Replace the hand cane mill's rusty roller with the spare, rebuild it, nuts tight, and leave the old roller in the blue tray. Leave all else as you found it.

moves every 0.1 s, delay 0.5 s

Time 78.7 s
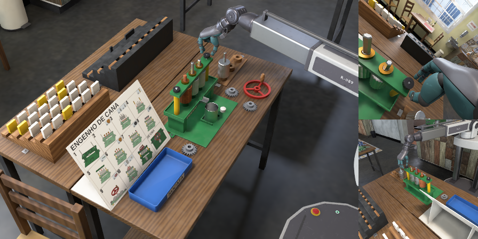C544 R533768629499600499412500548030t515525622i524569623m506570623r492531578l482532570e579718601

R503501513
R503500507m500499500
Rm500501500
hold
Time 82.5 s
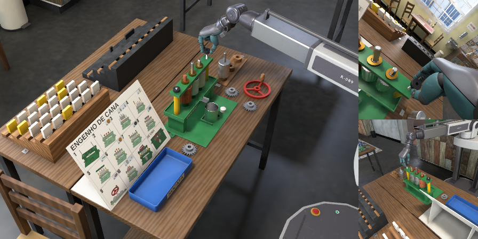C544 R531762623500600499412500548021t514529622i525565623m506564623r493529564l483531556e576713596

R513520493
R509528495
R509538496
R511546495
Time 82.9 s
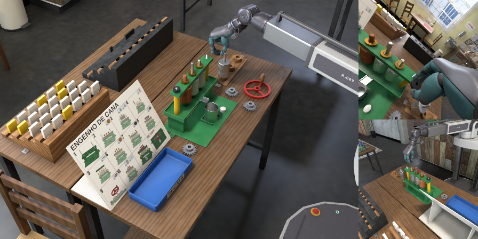C544 R544761616500600500413500549021t514529622i525565623m506564623r493529564l483531556e587713589

R511549494500501499500
R511549494
R511550494
R512550494
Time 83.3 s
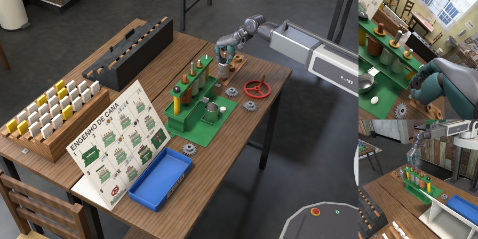C544 R549776613499600500413500550021t514529622i525565623m506564623r493529564l483531556e593723586

R511548493500501500500
R510544494
R508535496
R505526498
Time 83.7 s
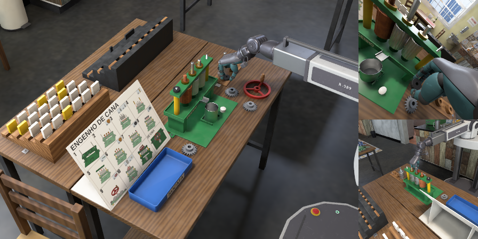C544 R554798610500600500414500551021t514529622i525565623m506564623r493529564l483531556e597741583

R503519499
R501514499
R500512500
R500511501
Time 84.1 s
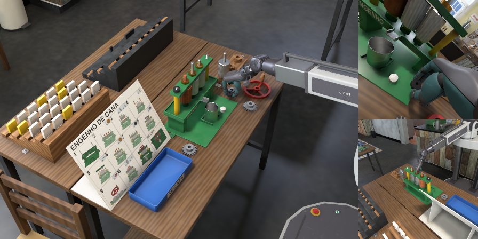C544 R558816608500600500414500551021t514529622i525565623m506564623r493529564l483531556e601757580

R500507500
hold
hold
hold
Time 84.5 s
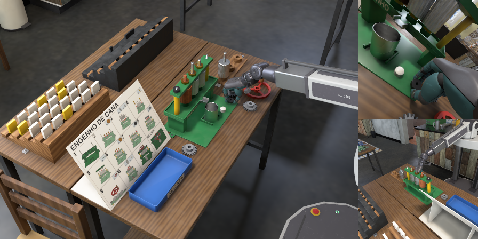C544 R559822608500600500414500551021t514529622i525565623m506564623r493529564l483531556e601763580

Rt501508498i499495499m500496499
R500500501t501500500i500499500m500499500r500499500
Rt500499500i500501500m500501500r500499500
Rr500501500
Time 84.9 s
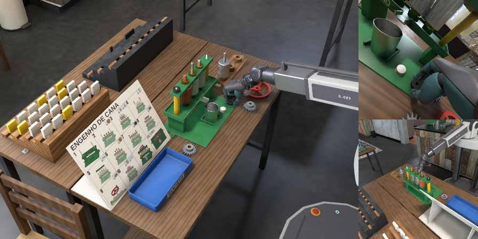C544 R559823608500600500414500551021t514529622i525565623m506565623r493529564l483531556e601765580

Rt500499500i500501500m500501500r500501500
R499498500i500501500m500501500
R499490500t500495500i500505500m500505500
R499479500500501500500t501493500i499507500m500508500r499500506l500500502
R494467497500503500500r499501507l500500509
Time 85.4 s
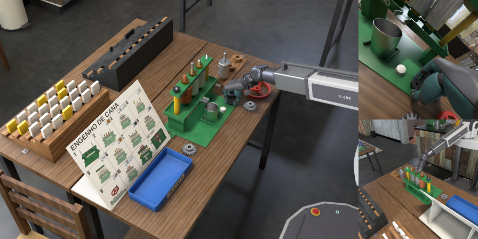C544 R559823608500600500414500551024t514527623i525567623m506566623r493528564l483531557e601765580

R489458494500505500500t501497500m500503500r499501505l499500506
R485454491500507500500r499502507l500500507
R483454490500508500500r500500505l500500502
R481454489500509500500r500500505l500501502
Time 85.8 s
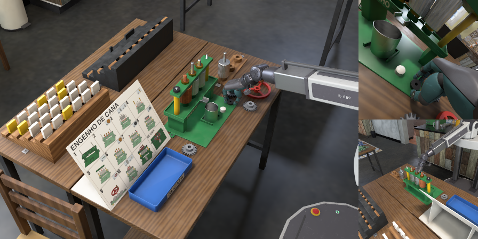C544 R559820608500600500414500552030t514525623i525570623m506569623r493529565l483531557e601761580

R481454489500509500500r500501503l500502506
R481454489500509500500
R480454489500509500500
R479455488500510500500
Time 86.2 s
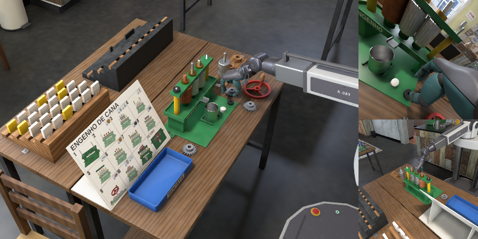C544 R553799604500600500420500560039t515520623i524575623m506574623r491531575l483531565e596744574

R478457487500511500500
R476458486500512500500
R473459484500512500500
R471462482500513500500
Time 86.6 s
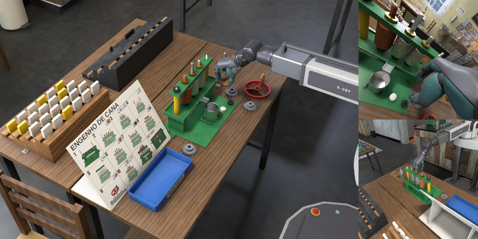C544 R545778599500600500430500571039t515520623i524575623m506574623r491532579l482532570e587727567

R469467481499515500500
R464479478499518500500
R459492475500520500500
R458505475500520500500
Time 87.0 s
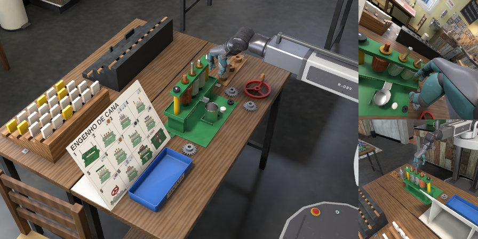C544 R536761593500600500442500581039t515520623i524575623m506574623r491532579l482532570e574711559

R460515476500520500500
R463522477500518500500
R466523480500516500500
R475518485500513500500
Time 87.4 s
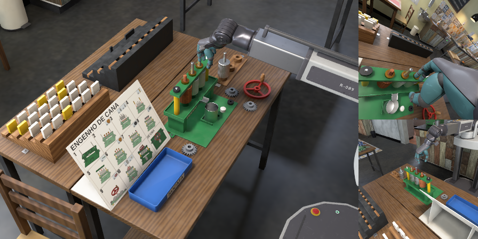C544 R518749582500600500468500595039t515520623i524575623m506574623r491532579l482532570e554702548

R483512490500509500500
R492506495
R498502500
R501500502499500500500
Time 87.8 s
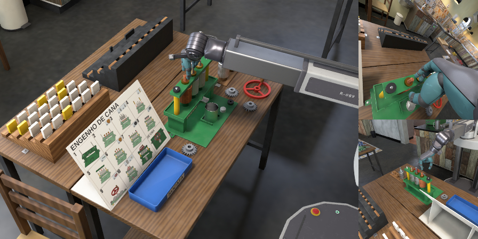C544 R504756573500600500492500600039t515520623i524575623m506574623r491532579l482532570e531709538

hold
hold
hold
R501509501
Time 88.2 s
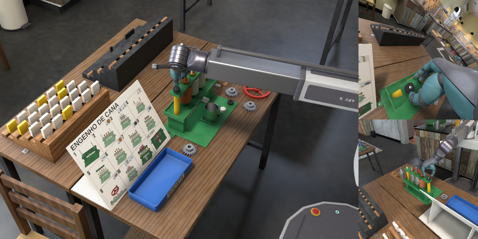C544 R497760568500600501504499600039t515520623i524575623m506574623r491532579l482532570e524712535

R501519501
R501520501
R501515501
R501508501
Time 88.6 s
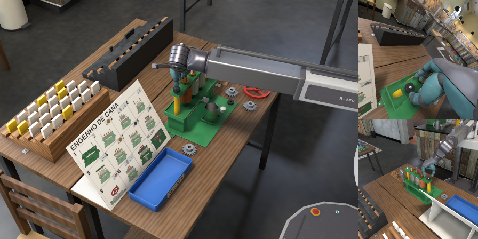C544 R497761568500600500504500600039t515520623i524575623m506574623r491532579l482532570e524712535

R500502501
hold
hold
Rt500504500i500494500m500498500
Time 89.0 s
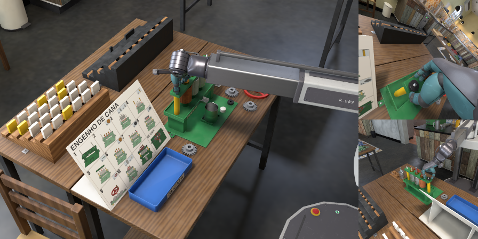C544 R498768568500600500504500600039t515520623i524575623m506574623r491532579l482532570e525719535

Rt500507500i500491500m500494500
Ri500491500
Rt500506499i500491499m500494500
Rt500506500i499496500m500494500
Rt500501500m500494500
Rm500494500
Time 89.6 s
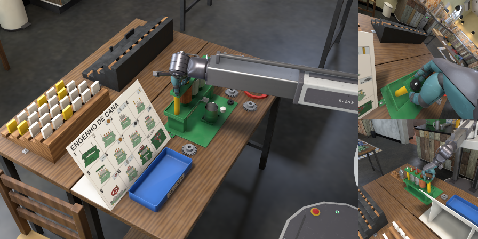C544 R497769568500600500504500600035t515522623i524572624m506573623r491532579l482532570e525719535

Rt501508498i499494499m500497499
Rt502519494i499489498m500493497r500499496l500499498
Rt503528489i498485496m500489494l501499496
Rt504530488i498483496m500487494r500499496
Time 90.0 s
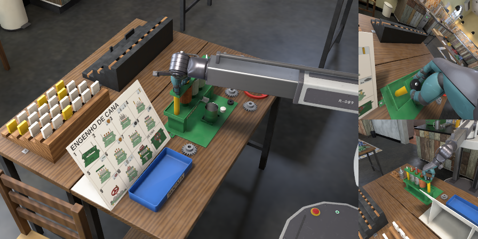C544 R497769569500600500504500600024t515527623i524566623m506565623r491532579l482532570e525719535

Rt504529488r500499496l502499496
Rt504525490i497484496m499489495r500499496l502500496
Rt504527489i497484496m499488495r500499496l501500496
Rr500499496l501499496
R500499500500499500500t505528489r500499496l500499496
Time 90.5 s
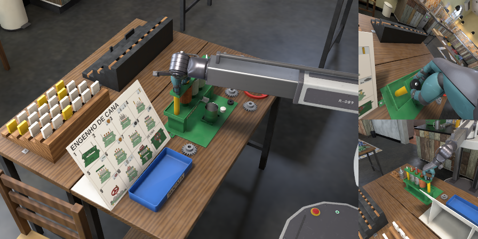C544 R498769568500600500504500600020t514529622i525565623m506563623r492531575l483531566e525719535

R500499500500494500500t506529488i496483496m500488495r500499496
R500500501500487500500r500499496l500500498
R500500501500479500500r500499496l500501498
R500500501500470501500
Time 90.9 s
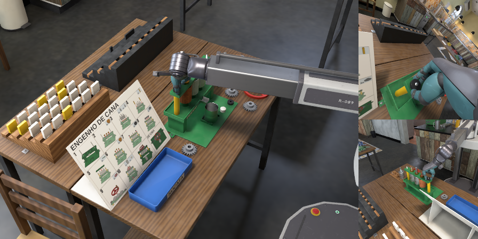C544 R498769569500600500504500600020t513529622i525564623m506563623r492529571l484530561e525719535

R500500501500459501500r500500496
R500500501500454500500
R500500500500469501500
hold
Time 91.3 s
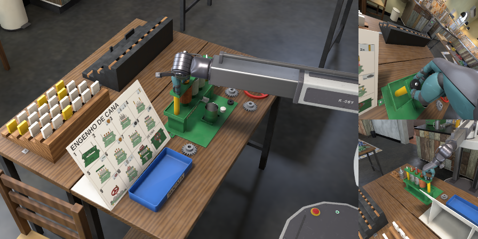C544 R497769569500600500479500598020t514529622i524564623m506563623r492528567l483531557e530719536

hold
R500500500
R500500500500498500500
R500500500500487499500
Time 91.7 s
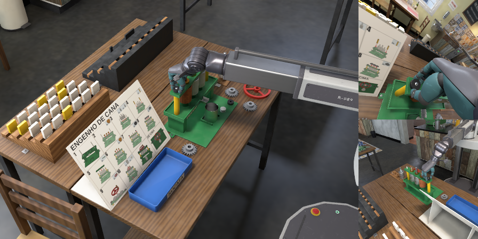C544 R497769569500600500434500575020t515529622i524564623m506563623r492528565l483531557e542719543

R500500500499473499500
R500500500499460500500
R500500500499454501500
R501500501500468501500
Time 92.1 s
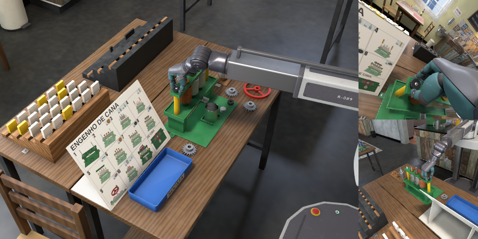C544 R497769569500600501430499571020t515529622i524564623m506563623r492528565l483531557e543720543

hold
R501500500
hold
hold
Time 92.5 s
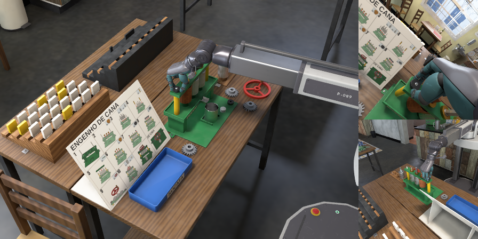C544 R497769569500600500404500527020t514529622i524564623m506563623r492528565l483531557e548719555

Rt502515495i499491498m500494498
R501499500t500499500i500499500m500501500r500501500
Ri500501500r500500499
Rr500500499
Rt500500499i499501500m500500499r500499500
R501500499t500499500m500501500
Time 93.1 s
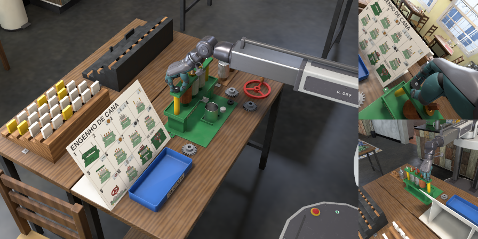C544 R497769569499600501402499517020t515528622i524565623m506563623r492528565l483531557e548719558

R499499494t500495500i499505500m500504500l500500501
R497499489t500497500i500504499m500505500r499501505l500500502
R492499488t501499499i500503499m500504499r500501506l499500509
R488500494t501502499i501500499l500500506
R495500519m500499500r500501504l500500507
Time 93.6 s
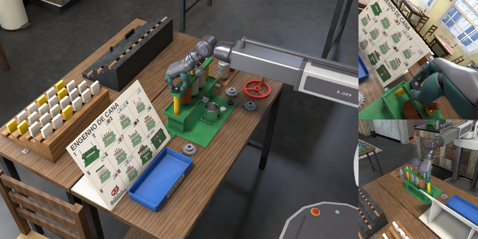C544 R497769569499600500402499518025t514526622i524567624m506566623r492528565l483531557e548719557

R506500540t500501500i500499500m500499500r499501503l500500505
R517499532r499501503
R521500508t493509499r500501503l500501503
R512500477t498503500r500501502l500501502
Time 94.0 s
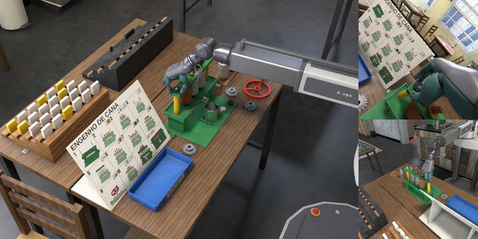C544 R494768564500600500402500518032t515524622i523571623m506571623r492529571l482531563e545719554

R497500460t500501500r500501502l500501502
R484500469i501493500l500501502
R480500493i500495500m501493499l500501502
R489500525
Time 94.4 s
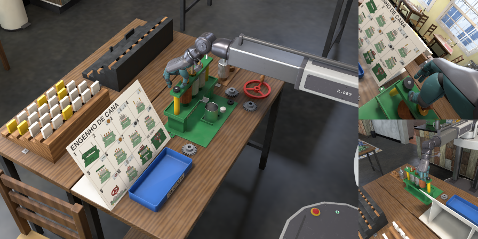C544 R498768575500600500402500518031t516524622i524570623m506570623r491530575l482531567e550719562

R503500543m500499500
R517500532
R521500508t493508499i500501500
R511500477t498502500
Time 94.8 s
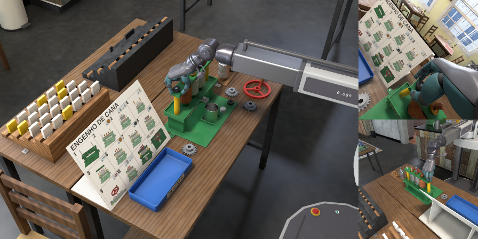C544 R495768564500600501402500518029t515526622i524570623m506570623r491531578l482532569e546719553

R497499459t500501500
R484500468t501500500i501493499
R479500493
R489500525
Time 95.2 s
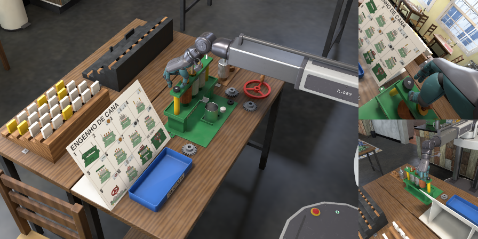C544 R499768575500600500402500518030t516524622i523569623m506569623r491531578l482532570e551719562

R504500543
R517500532t494503499i500501500
R521501508t492508498
R512500476t498502499
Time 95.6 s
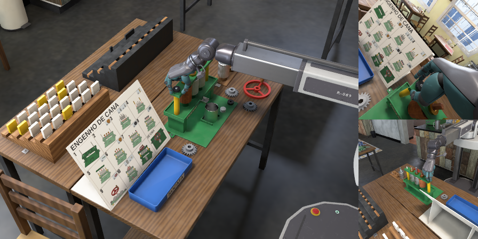C544 R494768564500600501402500518029t515526622i524569623m506570623r491531578l482532570e546719553

R497499459
R484500469i501492500
R479500493t501500501
R489499525i500499500
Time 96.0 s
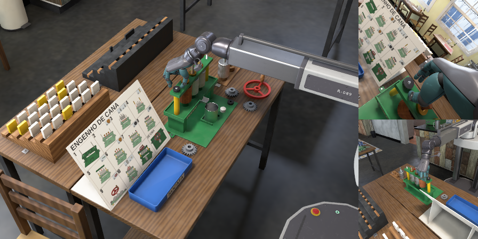C544 R500768574500600500402499518029t515525622i524569623m506570623r491531578l482532570e551719562

R503500543
R517500532t494503499
R521501507t493509498
R512500476t499502499
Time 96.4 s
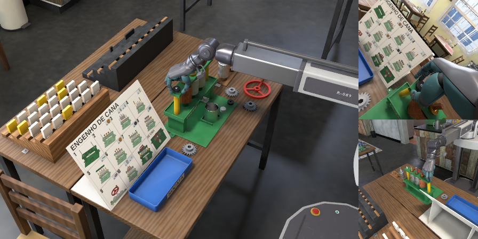C544 R496768563500600501402499518030t514526621i524570623m506571623r491531578l482532570e546719553

R497499459
R484500469i501493500
R479500494i500495500
R488500525i500499500
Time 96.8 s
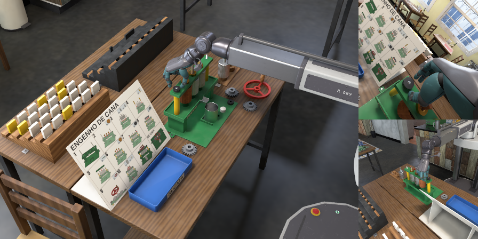C544 R498768575500600500402500518030t515525622i524569623m506570623r491531578l482532570e550719562

R504500542
R517500532
R521500508t492509499
R512500476t498503500
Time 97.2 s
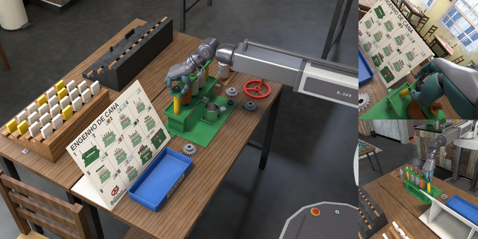C544 R496768563500600501402499518030t515526622i524570623m506571623r491531578l482532570e546719553

R499499459t500501500
R496500467
R500500485499499499500t501499500i500494499
Ri500498500m500492498
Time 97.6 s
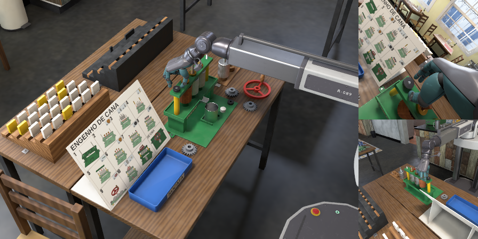C544 R498768575500600500402500518030t516524622i524569623m506570623r491531578l482532570e550719562

Ri499500500m500493498
R498500502i500501500m500493498
R488500504m500492498
R481500509
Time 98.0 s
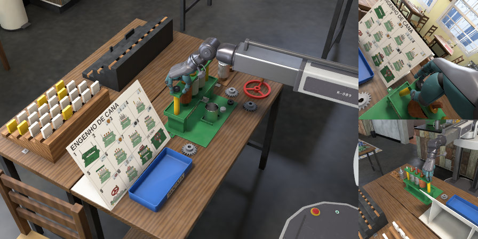C544 R499768563499600500402499518031t515526622i524570623m506575624r491531578l482532570e551718552

R489500527m500499500
R504500542m500503501
R517499532m500504501
R521500507t494509498
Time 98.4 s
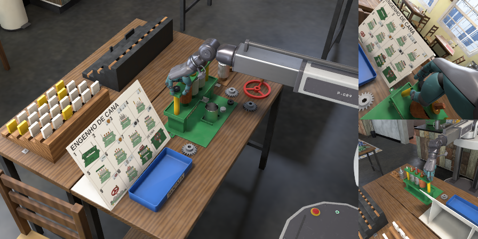C544 R498768562500600500401500517029t515525622i524569623m507570623r491531578l482532570e548718553

R511500476t499503499
R497500459t500501500
R484500469
R479500493i500495500
